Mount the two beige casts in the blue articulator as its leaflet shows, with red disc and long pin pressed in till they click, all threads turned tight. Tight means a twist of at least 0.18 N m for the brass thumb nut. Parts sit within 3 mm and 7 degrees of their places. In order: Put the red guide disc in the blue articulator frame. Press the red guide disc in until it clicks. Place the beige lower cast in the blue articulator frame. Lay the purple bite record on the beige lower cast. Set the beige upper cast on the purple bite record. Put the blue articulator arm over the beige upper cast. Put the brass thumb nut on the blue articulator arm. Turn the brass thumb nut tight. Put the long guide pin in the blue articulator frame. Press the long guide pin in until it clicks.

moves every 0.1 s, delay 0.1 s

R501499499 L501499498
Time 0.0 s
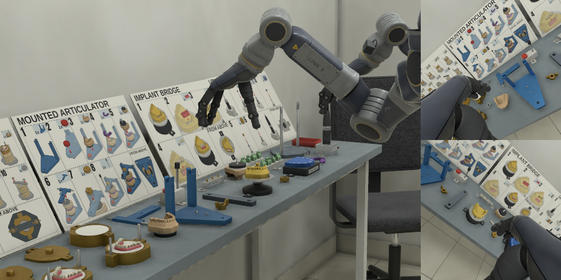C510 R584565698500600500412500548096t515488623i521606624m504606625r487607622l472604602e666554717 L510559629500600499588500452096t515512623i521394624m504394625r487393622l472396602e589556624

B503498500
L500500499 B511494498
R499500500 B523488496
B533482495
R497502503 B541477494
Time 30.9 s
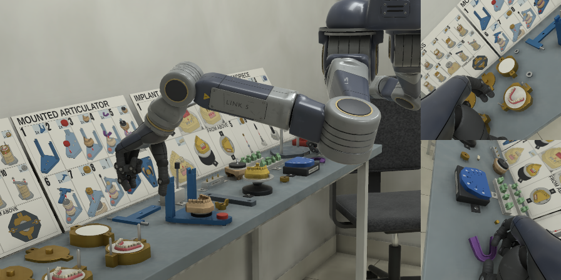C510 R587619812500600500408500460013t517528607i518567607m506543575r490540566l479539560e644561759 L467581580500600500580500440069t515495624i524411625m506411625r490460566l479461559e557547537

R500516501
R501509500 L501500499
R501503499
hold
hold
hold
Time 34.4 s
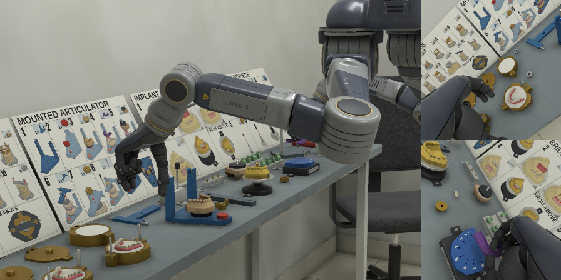C510 R566601777500600501400500499002t517534606i519557608m506544563r490541557l478541551e656573745 L467581580500600500580500440069t515495624i524411625m506411625r490460566l479461559e557548537

R471494448499514500500
R471495448499514500500
R470496448500514500500
R470497448500514500500
R471498448500514501500e456508502
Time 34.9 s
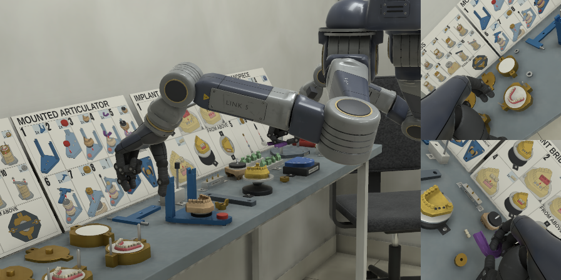C510 R549598748500600500403500525002t517534606i519557608m506545563r490543556l478542551e644581742 L467581580500600500580500440069t515495624i524411625m506411625r490460566l479461559e557548537

R471499448500514501500e449505501
R471500448500514500500e442503498
R471501448500514500500e437499494 L501499500
R470501448500514501500e436496488
R470501448500514501500e435493481
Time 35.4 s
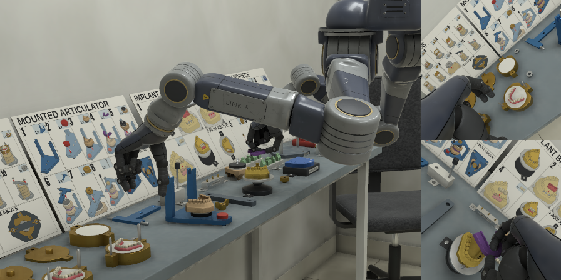C510 R532598719501600500413500550002t517534606i519557608m506545563r490543556l478542551e614583742 L466581580500600500580500440069t515495624i524411625m506411625r490460566l479461559e557548537

R471502447499513500500e437490474
R471503447499513500500e442487468
R471503447500514501500e447485461
R471504447500514501500e452484456
R472505447500513501500e458482451
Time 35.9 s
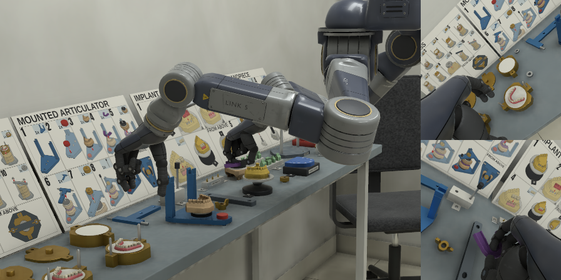C510 R515600690501600500430500571002t517534606i519557608m506545563r490543556l478542551e581577726 L466581580500600500580500440069t515495624i524411625m506411625r490460566l479461559e557547537

R472505447499513501500e464479447
R472507449499513501500
R474509453500512501500t502506498i501491495
R480511462500510500500
R487514475499506500500
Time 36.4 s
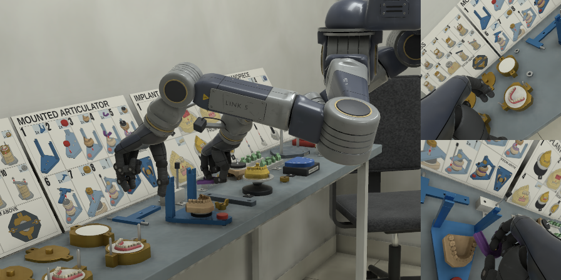C510 R498604662500600501451499587002t518534606i519557608m506545563r490543556l478542551e563566696 L466581580500600500580500440069t515495624i524411625m506411625r490460566l479461559e557547537

R493512487499503501500
R498506496
hold
hold
hold
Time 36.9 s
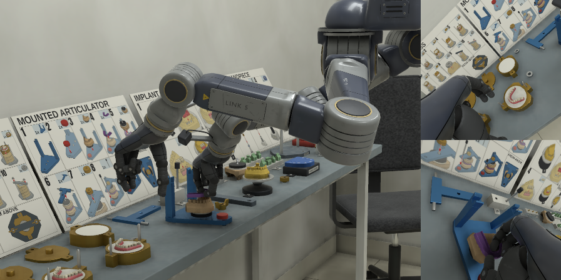C510 R494608655500600500457500590002t518534606i518557608m506545563r490543556l478542551e561562686 L466581580500600500580500440069t515495624i524411625m506411625r490460566l479461559e557547537

hold
R502499501
R502499502
hold
hold
hold
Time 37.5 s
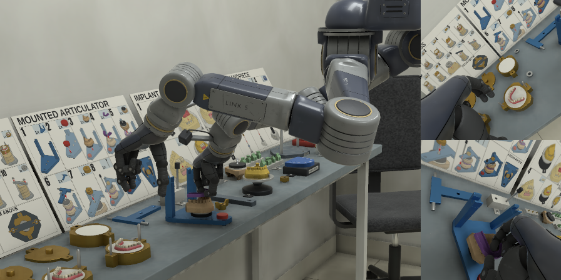C510 R494608655500600500456500590002t518534606i518557608m506545563r490543556l478542551e561562687 L466581580500600500580500440069t515495624i524411625m506411625r490460566l479461559e557547537

R502500501502501502500
R502501502505502503500
R501501502506503503500
R501501502505502503500
R502504502503501502500
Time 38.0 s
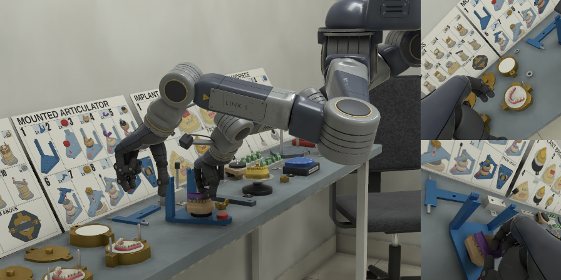C510 R494609656497600507459492591002t518534606i518557608m506545563r490543556l478542551e561562685 L466581580500600500580500440069t515495624i524411625m506411625r490460566l479461559e557547537

R502507501
R501506500
R501504500
R502502501
hold
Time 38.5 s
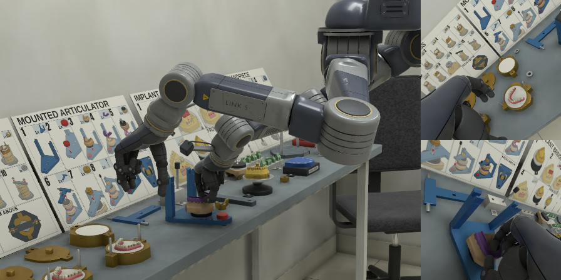C510 R494612656495600509460490591002t518534606i518557608m506545563r490543556l478542551e562562683 L466581580500600500580500440069t515495624i524411625m506411625r490460566l479461559e557547537

hold
Rt500505498i501494496
Rt500502499i500498499
Rt500499500i500501500
Rt500497500i500502500
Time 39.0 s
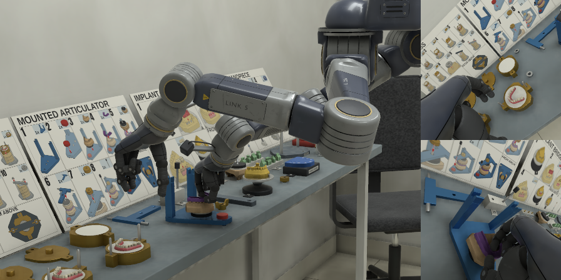C510 R494612656495600509460490591002t518534606i518557608m506545563r490543556l478542551e562562684 L466581580500600500580500440069t515495624i524411625m506411625r490460566l479461559e557547537

Rt500496501i500503500
Rt500495501i499505500
Rt500496500i499508500m500499505r500498504l500498504
Rt500499500i499508500m500498507r500499504l500499503
Ri499507500m500499508r500498507l501498506
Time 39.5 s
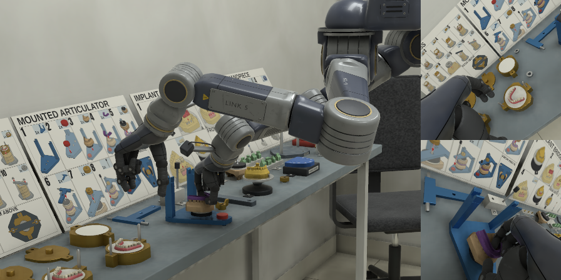C510 R494612656496600509460490591011t518528607i518563608m506544566r490542558l478541553e562563684 L466581580500600500580500440069t515495624i524411625m506411625r490460566l479461559e557547537

Rt499501500m500500506r500500504
R501497500i499501500m500501504r500500504l500500503
R501484502499500500500i500498500r500500502l500500502
R502469506498500499500i500497500r500500502l500500502
R505461519497500498500m500500501e493494525
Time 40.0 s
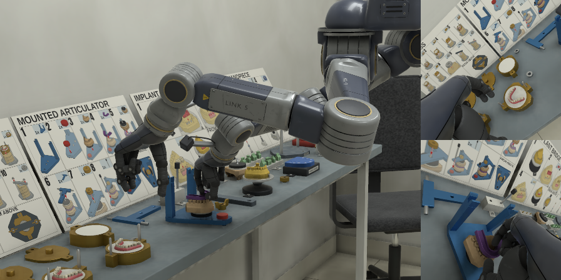C510 R494608657496600508460491591012t517529607i517567608m506544573r490541564l478540558e562562685 L466581580500600500580500440069t515495624i524411625m506411625r490460566l479461559e557547537

R508460532495500498500i500498500r500499501e495497536
R509468538495500498500r500499501e499501537
R508478536496500498500
R506488522498500498500
hold
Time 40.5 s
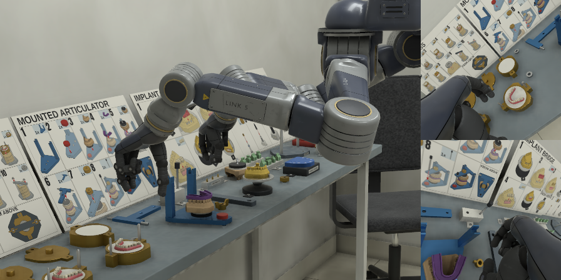C510 R498591673499600500460500592010t517529607i517565608m506544574r490540566l478539559e560562702 L466581580500600500580500440069t515495624i524411625m506411625r490460566l479461559e557548537

hold
hold
hold
Rt501497504i500504506m500500504
Rt501487514i500516515m499504521
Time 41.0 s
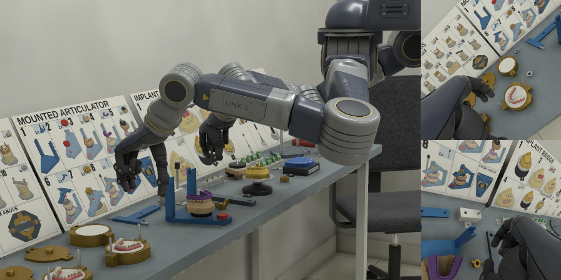C510 R498591673500600500460500591011t517529607i517565608m506544574r490540566l478539559e561562703 L466581580500600500580500440069t515495624i524411625m506411625r490460566l479461559e557548537

Rt501472518i502530517m498525543
Rt500467512i505533509m499548544
Rt498472503i506523501m500557528
Rt497485498m502541509
Rt497493499m502520501
